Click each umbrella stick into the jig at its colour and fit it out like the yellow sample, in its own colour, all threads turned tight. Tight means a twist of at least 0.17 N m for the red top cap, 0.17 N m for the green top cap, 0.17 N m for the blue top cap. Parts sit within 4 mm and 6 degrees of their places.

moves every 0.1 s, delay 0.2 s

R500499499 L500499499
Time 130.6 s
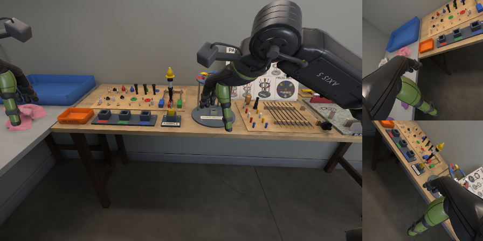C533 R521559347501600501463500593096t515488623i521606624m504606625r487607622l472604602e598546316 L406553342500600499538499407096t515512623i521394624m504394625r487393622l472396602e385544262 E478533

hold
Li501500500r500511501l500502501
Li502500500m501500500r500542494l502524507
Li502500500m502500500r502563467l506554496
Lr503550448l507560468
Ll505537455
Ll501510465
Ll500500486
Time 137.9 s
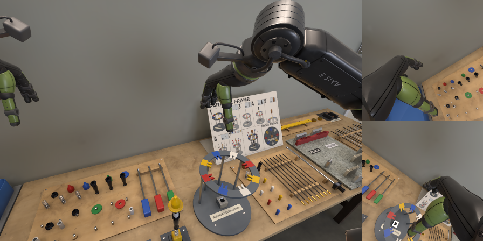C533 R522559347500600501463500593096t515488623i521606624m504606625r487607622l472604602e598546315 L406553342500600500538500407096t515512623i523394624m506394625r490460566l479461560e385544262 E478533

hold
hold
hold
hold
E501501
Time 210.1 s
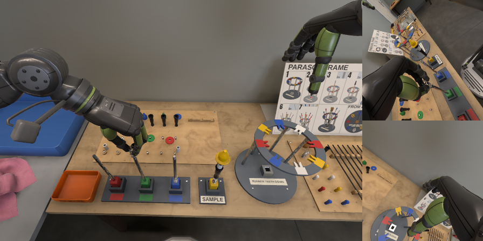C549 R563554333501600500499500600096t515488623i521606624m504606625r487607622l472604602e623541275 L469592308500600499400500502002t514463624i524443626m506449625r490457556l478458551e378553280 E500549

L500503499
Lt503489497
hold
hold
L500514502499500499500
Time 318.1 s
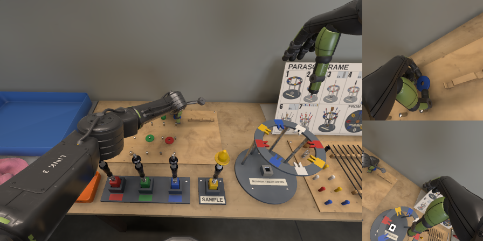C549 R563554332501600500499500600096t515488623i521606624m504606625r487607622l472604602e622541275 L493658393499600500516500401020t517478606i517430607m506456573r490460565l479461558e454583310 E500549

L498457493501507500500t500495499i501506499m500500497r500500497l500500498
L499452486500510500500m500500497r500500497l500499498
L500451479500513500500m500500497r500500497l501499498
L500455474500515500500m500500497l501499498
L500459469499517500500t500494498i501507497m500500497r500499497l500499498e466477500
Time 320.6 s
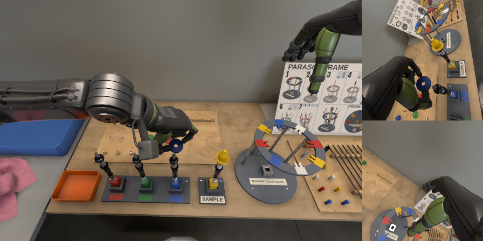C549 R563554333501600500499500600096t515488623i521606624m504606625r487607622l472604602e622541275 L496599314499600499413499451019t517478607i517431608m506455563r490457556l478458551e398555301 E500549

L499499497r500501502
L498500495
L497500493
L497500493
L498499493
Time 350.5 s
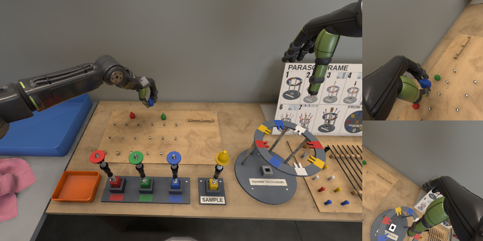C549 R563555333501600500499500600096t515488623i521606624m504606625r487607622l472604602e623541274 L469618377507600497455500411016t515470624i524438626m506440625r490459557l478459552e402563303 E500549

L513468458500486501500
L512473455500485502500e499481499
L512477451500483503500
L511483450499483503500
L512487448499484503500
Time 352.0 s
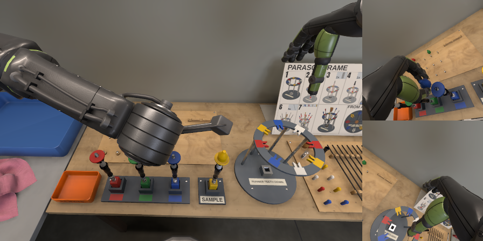C549 R563555333501600500499500600096t515488623i521606624m504606625r487607622l472604602e622541275 L489595312500600501516501401016t515470624i524438626m506440625r490458556l478458551e422535310 E500549

hold
Lm500504498
L501499498
L502499496
L503499496e507495500
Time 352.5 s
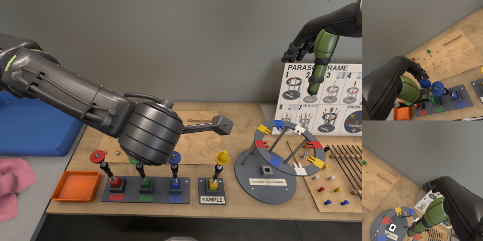C549 R563555333501600500499500600096t515488623i521606624m504606625r487607622l472604602e622541275 L490595311500600500516500401016t515470624i524438626m506439625r490457556l478458551e423535310 E500549

L504500496e508493500
L504500495e508494500
L504499495e508495500
L504499496e507495500
L503499496e507495500
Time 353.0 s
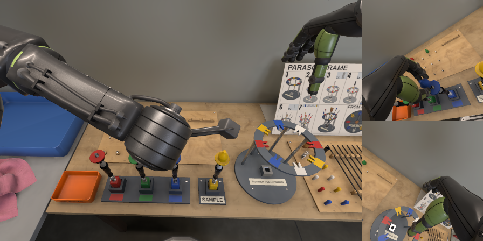C549 R563555333501600500499500600096t515488623i521606624m504606625r487607622l472604602e622541275 L492595310500600500516500401016t515470624i524438626m506439625r490457556l478458551e426532310 E500549

L502501496e507497500
L501502497
L500504498
L499505499
L499505499
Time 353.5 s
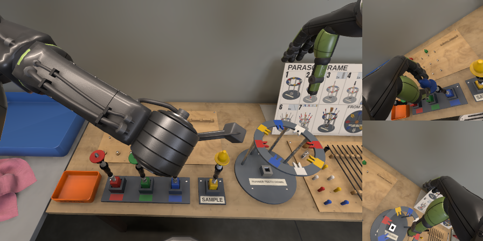C549 R563555333501600500499500600096t515488623i521606624m504606625r487607622l472604602e622541275 L494596309500600500516500401016t515470624i524438626m506439625r490457556l478458551e429531311 E500549

L499505499
L499504499
L499502499
L499499499
Lt502487496i499509497
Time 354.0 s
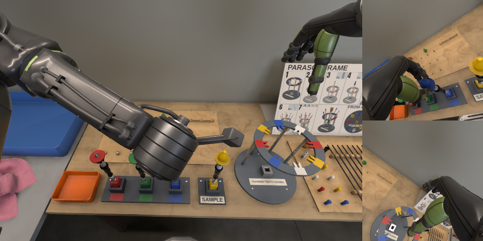C549 R563555333501600500499500600096t515488623i521606624m504606625r487607622l472604602e622541275 L494599309500600500516500401016t515470624i524438626m506439625r490457556l478458551e430532311 E500549

hold
hold
Lm500505499
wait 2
L499500499
L499501499
L499501499500504500500
L499501499500510500500t502485496m500505498
L499501499500524500500
L499501499499540500500
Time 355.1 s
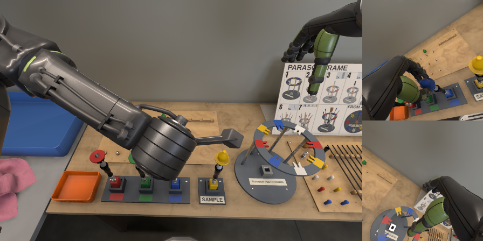C549 R563555333501600500499500600096t515488623i521606624m504606625r487607622l472604602e622541275 L494599309500600500512500401016t515470624i524438626m506440625r490457556l478458551e429533311 E500549

L498501498499550500500i498509497e443509481
L497501498500553500500
L498501498500550500500e454506476
L499501499500544499500e468499479
L499501499500541499500
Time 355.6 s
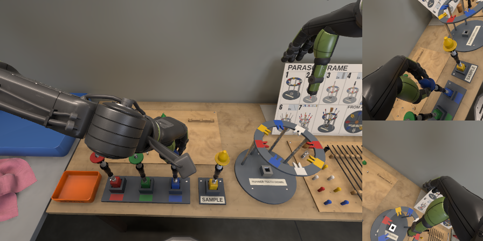C549 R563555333501600500499500600096t515488623i521606624m504606625r487607622l472604602e623541275 L494599309499600499438499421016t516470624i524438625m506440625r490457556l478458551e407536304 E500549

L499501499500539500500
L500501499500537499500
L500500500500536499500e498522504
L500500500500538499500e502540510
L499500499500541500500e510543514
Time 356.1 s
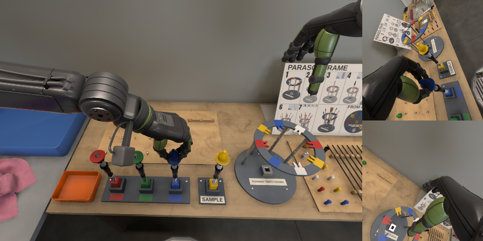C549 R563555333501600500499500600096t515488623i521606624m504606625r487607622l472604602e622541275 L494599308500600500402500482016t516470624i524438625m506440625r490457556l478458551e397536297 E500549

L499500499500545500500
L500500498500550500500
L500500498500552500500
L500500498500553500500e541508521
L500500498500552500500
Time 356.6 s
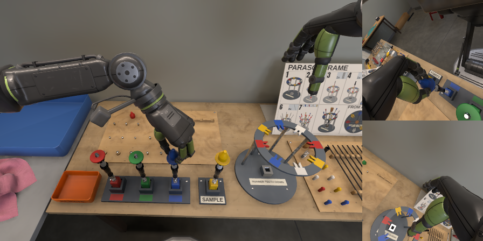C549 R563555333501600500499500600096t515488623i521606624m504606625r487607622l472604602e623541275 L495599308500600500420500560016t516470624i524438625m506440625r490457556l478458551e404553305 E500549

L500500498500552501500e546496517
L499500498500539501500t500493498i499504499m500502499
Lt500501500i500499500m500499500
Lt500502500i500498500m500498500
Lt500504500i500496500m500495500
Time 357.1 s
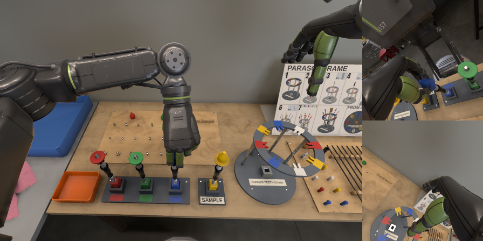C549 R563556333501600500499500600096t515488623i521606624m504606625r487607622l472604602e622541274 L495600308500600499489501599017t516471624i524438626m506440625r490457556l478458551e424555313 E500549

Lt500506500i500493500m500491500r500501502l500501502
Lt499505500i500495500r500503504l500501503
Lt499501500m500496500r500502506l501502506
Re500500499 L500498500500484500500r500500504l501501503e488497497
L499496500501461500500r500500503l500500502
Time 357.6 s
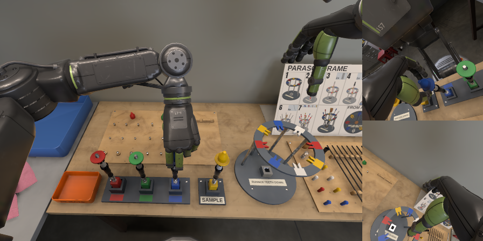C549 R563556333501600500499500600096t515488623i521606624m504606625r487607622l472604602e623541275 L495600308500600500489500599031t516477624i524431626m506431625r490459559l478459553e425555314 E500549

L497495500501445500500t500499500r500500502l500500502e453493483
L497496500500440499500r500500502e452492479
Re500503502 L499498499500443499500r500500502e457489477
L500499499500447499500r500500502l500500501
L500499499500451499500e475475480
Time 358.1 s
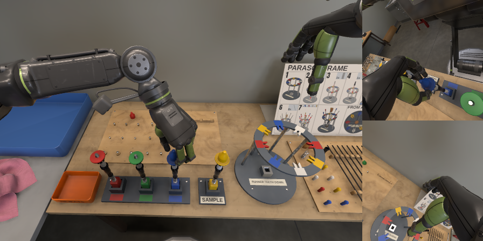C549 R563555333501600500499500600096t515488623i521606624m504606625r487607622l472604602e623541274 L494599309499600500421499561030t515476624i524431626m506431625r490459564l478460558e409552307 E500549

L500498499500457499500r500501501l500500501
L499499498500462499500
L499499498500464499500l501501501
L499499499500464500500e504478497
L499499499500464500500
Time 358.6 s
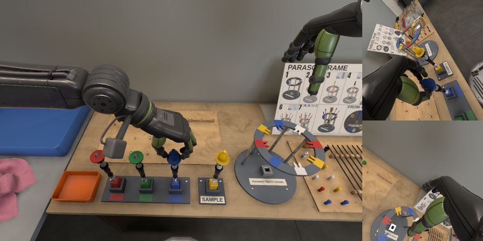C549 R563555333501600500499500600096t515488623i521606624m504606625r487607622l472604602e623541275 L494598308500600500401500484030t515476624i524431626m506431625r490460566l478460559e396540298 E500549

L500499499500464500500
L500499499501462499500
L500499499501457499500e533490517
L500498499500452499500
L500498499500447500500
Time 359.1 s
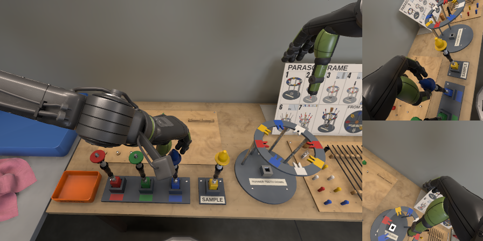C549 R563555333501600500499500600096t515488623i521606624m504606625r487607622l472604602e623541275 L494599308500600500434500425030t515476624i524431626m506431625r490460566l479461559e402533300 E500549

L499499498500446500500t500495500i500506500m500505500e563488519
L499499498500460500500
L499499499500477501500t500495500i500506500m500505500
L498499499500490501500t500495500i500506500m500505500
Lt500501500i499506500m500505500
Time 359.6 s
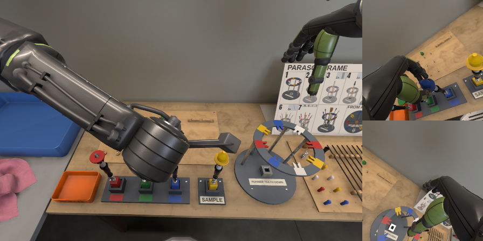C549 R563555333501600500499500600096t515488623i521606624m504606625r487607622l472604602e622541275 L494598308501600501510501401021t515472625i524436626m506435625r490460566l479461559e427528309 E500549

L499500499500504500500t500497499i499503499m500501499
L499500499500513500500t501490497i499503498m500503498r500499498l500500499
L499500499499530500500t502483496i499505498m500504498r500500497l500500497
L499500499499544500500t501484496i499506498m500505498r500500497l501500497e449508486
L498500500500551500500i499508498m500506498r500500497
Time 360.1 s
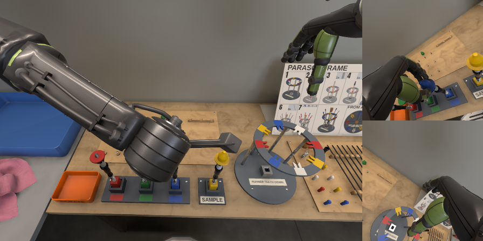C549 R563555333501600500499500600096t515488623i521606624m504606625r487607622l472604602e622541275 L494598308500600500501500400018t515471624i524438625m506437625r490460565l479461559e428528309 E500549

L498500500501552500500r500500497l501499498
L499501499500547500500r500500497l500500498e460506479
L500501499500542500500t500486496r500500497l500500498e474497482
L500501500500539500500r500500497l500500498
L500500500499536499500
